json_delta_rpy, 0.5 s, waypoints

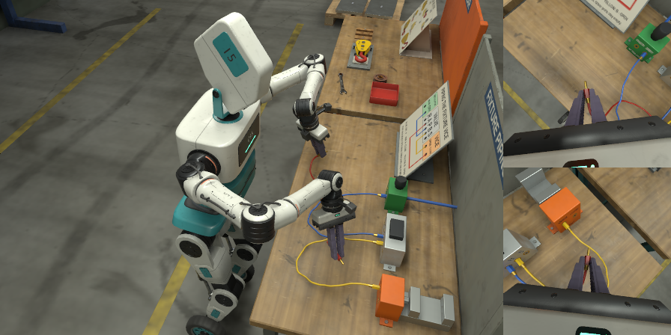R 517 -201 129, 26 -29 -92, -72 -70 2, 13. L 357 234 166, 26 25 -93, 82 -57 7, 13. Base. Camera 560 -1087 1270, -26 70 -67, 94 34 -1

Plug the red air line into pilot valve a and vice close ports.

{"right": {"position": {"x": 27.4, "y": -45.3, "z": 10.6}, "rotation": {"roll": -0.6, "pitch": 0.8, "yaw": 25.0}, "grip": 0.00}, "left": {"position": {"x": 105.5, "y": -125.9, "z": -12.0}, "rotation": {"roll": -1.4, "pitch": -2.4, "yaw": -25.5}, "grip": 0.00}}
